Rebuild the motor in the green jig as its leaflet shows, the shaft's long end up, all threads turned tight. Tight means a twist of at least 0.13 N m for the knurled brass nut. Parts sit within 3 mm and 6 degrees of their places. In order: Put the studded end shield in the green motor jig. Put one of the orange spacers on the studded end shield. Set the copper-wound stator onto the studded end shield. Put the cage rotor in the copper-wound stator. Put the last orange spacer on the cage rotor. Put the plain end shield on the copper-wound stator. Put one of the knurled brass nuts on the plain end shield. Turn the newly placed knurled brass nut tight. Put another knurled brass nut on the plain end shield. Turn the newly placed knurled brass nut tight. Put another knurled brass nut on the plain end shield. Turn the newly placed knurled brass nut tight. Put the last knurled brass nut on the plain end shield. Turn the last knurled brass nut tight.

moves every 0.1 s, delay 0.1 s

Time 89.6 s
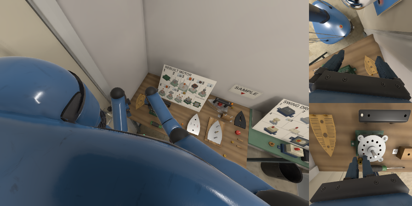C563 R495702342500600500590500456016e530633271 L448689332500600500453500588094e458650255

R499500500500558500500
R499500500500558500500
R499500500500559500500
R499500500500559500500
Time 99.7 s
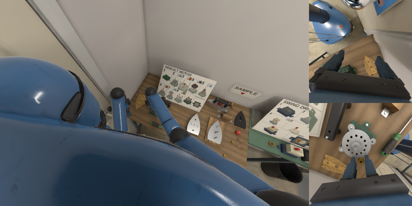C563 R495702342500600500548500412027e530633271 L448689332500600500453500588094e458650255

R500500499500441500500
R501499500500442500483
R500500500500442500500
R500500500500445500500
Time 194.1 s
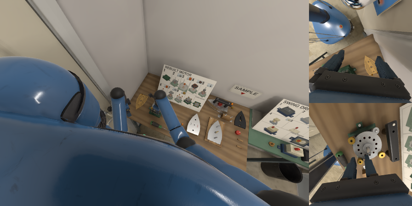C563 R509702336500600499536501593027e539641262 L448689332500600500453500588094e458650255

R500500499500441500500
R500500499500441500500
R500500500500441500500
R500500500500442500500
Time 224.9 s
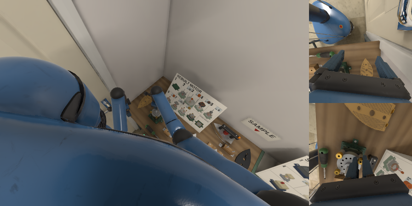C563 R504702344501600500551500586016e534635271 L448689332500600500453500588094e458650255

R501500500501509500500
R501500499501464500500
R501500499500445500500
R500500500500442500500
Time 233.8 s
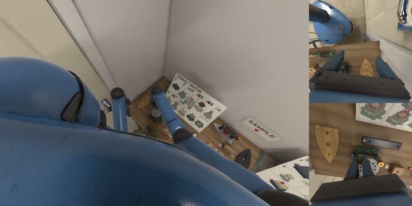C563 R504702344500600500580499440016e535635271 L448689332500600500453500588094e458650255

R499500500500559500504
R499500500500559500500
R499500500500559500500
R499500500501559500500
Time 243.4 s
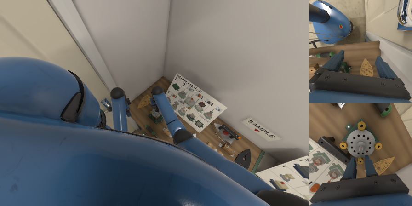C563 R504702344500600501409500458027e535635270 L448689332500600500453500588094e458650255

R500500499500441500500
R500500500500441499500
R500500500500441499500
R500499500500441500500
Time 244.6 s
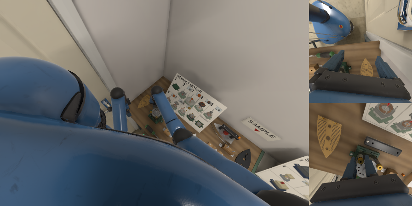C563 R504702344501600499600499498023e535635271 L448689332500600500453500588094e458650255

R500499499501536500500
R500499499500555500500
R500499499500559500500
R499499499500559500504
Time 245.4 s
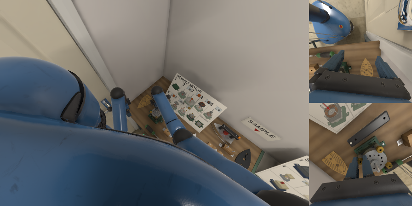C563 R504702344500600500514500401016e535635271 L448689332500600500453500588094e458650255

R498499501500559500500
R498499501500558500500
R499499501501558501500
R499499502501559501500
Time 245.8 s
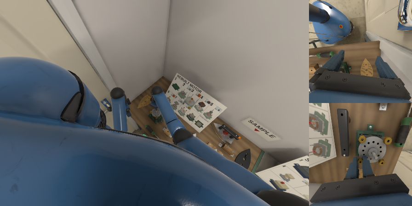C563 R504702344500600500432500427016e535635270 L448689332500600500453500588094e458650255

R499499502500559500500
R499499502500558500500
R499499502501559500500
R500499502501559500500
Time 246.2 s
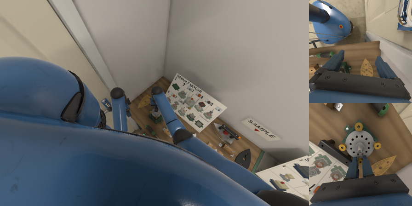C563 R504702344500600500400500508016e535635270 L448689332500600500453500588094e458650255

R500499502501559500500
R500499502501559500500
R500499502501558500500
R501499502501558500500
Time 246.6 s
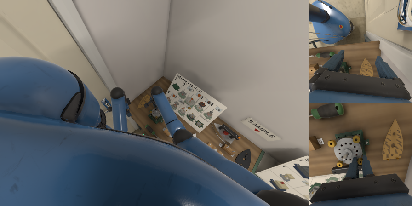C563 R504702344500600500445500583016e535635270 L448689332500600500453500588094e458650255

R501499502501559500500
R501499501501559500500
R501499501501559500511
R501499501500559500500
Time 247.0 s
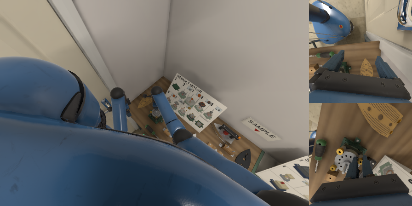C563 R504702344500600500531500595016e535635270 L448689332500600500453500588094e458650255

R501499500500555500500
R501499500501534499500
hold
R500501499500501500500
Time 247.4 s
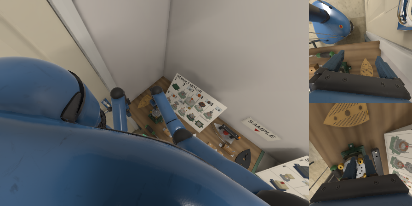C563 R504702344501600500582499558027e534635270 L448689332500600500453500588094e458650255

hold
R500500500
R500499500500500500500
hold
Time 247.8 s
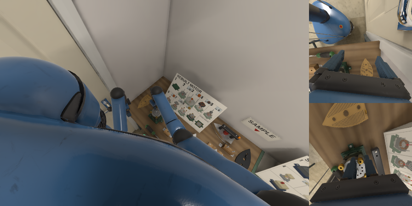C563 R504702344501600500582499558027e535635270 L448689332500600500453500588094e458650255

hold
R500500500500475500500
R500500500500450500500
R500500500500442500500
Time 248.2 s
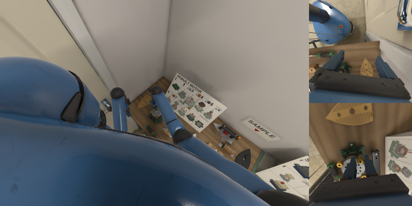C563 R504702344501600501555499584027e535635270 L448689332500600500453500588094e458650255

R500500500500442500500
R500500500500441500500
R500500500500441500500
R500499500500442500500
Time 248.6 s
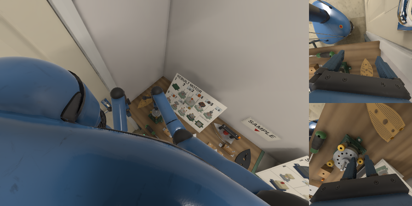C563 R504702344500600501469499595027e535635270 L448689332500600500453500588094e458650255

R500499500500442500500
R500500500500441500500
R500500500500441499500
R500499500500442499500
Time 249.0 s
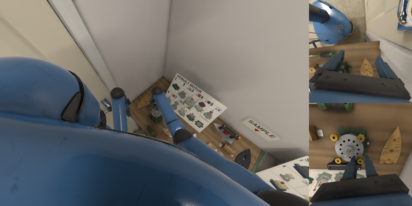C563 R504702344500600501406500535027e535635270 L448689332500600500453500588094e458650255

R499499500500441500500
R500500500500441500500
R500500499500442500500
R500500499500442500500
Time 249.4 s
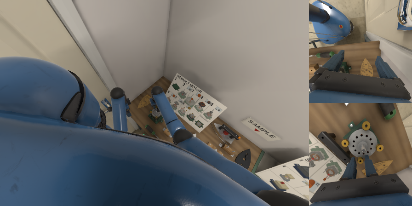C563 R504702344499600500415500448027e535635270 L448689332500600500453500588094e458650255

R500500500500441500500
R500500500500441499500
R500499500500442499500
R500499500500442500500
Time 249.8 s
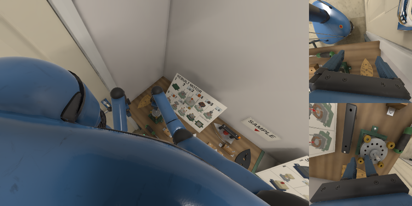C563 R504702344500600500487500401027e535635271 L448689332500600500453500588094e458650255

R500500500500441500500
R500500499500441500500
R500500499500441500500
R500500500500441500500
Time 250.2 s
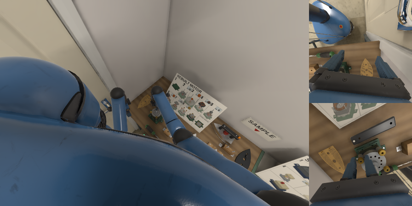C563 R504702344500600500570500429027e535635271 L448689332500600500453500588094e458650255

R500500500500442500492
R500499500500442500500
R500500500500450500482
R500500500500491500500
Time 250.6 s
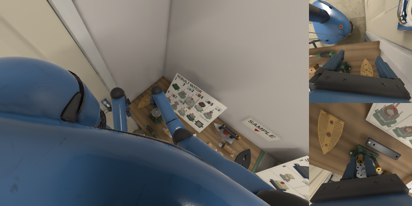C563 R504702344500600499600500505021e535635271 L448689332500600500453500588094e458650255

R500500500500535500500
R500499500501555500500
R500499500500559500500
R499499500500559500500
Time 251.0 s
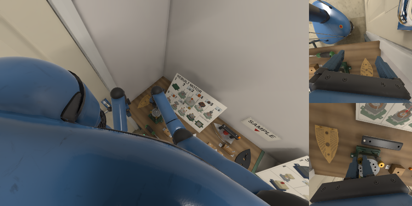C563 R504702344500600499580500440016e535635271 L448689332500600500453500588094e458650255

R499499500500558500504
R499499500500558500500
R499499500500558500500
R499499500500559500500
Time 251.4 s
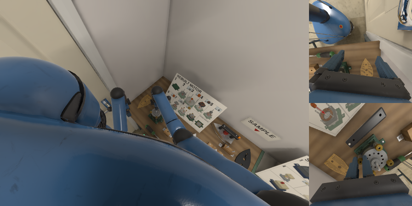C563 R504702344500600499504500400016e535635271 L448689332500600500453500588094e458650255

R499499501500559500500
R499499501500559500500
R499499501500558500500
R499499501501558500500
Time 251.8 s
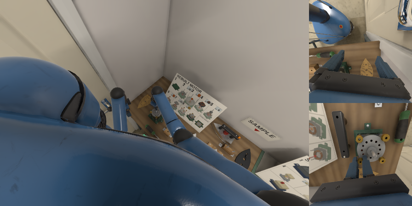C563 R504702344500600500424500435016e535635271 L448689332500600500453500588094e458650255

R499499502501555500500
R499499502500534500500
hold
hold
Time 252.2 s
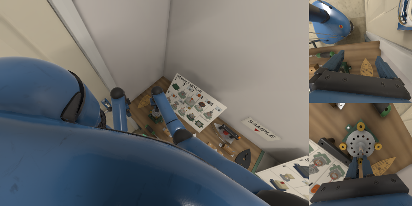C563 R504702344500600500402500482016e535635271 L448689332500600500453500588094e458650255

R499499502501500500500
hold
hold
R500499502501515500500
R500499502501530500500
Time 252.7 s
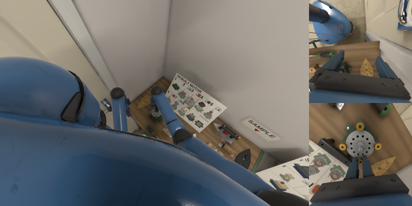C563 R504702344500600500400500499016e535635270 L448689332500600500453500588094e458650255

R500499502501535500500
R500499502501535500500
R500499502501535500500
R500499502501536500500
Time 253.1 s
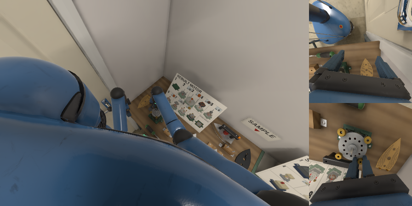C563 R504702344500600500410500544016e535635270 L448689332500600500453500588094e458650255

R500499502501536500500
R500499502501536500500
R500499502501536500500
R501499502501536500500
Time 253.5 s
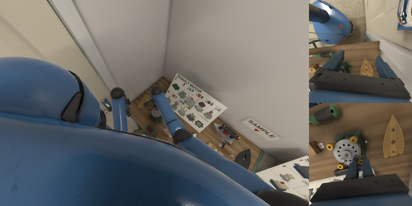C563 R504702344500600500447500585016e535635270 L448689332500600500453500588094e458650255

R501499501501536500500
R501499501500536500500
R500499501500536500500
R500499501501534500500
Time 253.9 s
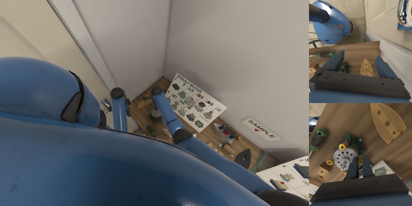C563 R504702344501600500498500600017e535635270 L448689332500600500453500588094e458650255

R500499501501521500500
hold
hold
R500499501500501500510
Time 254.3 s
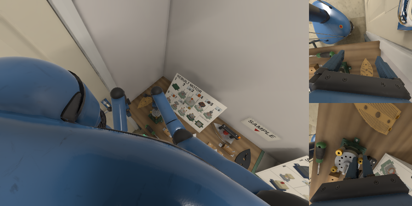C563 R504702344501600501516499599017e535635270 L448689332500600500453500588094e458650255

hold
hold
hold
hold
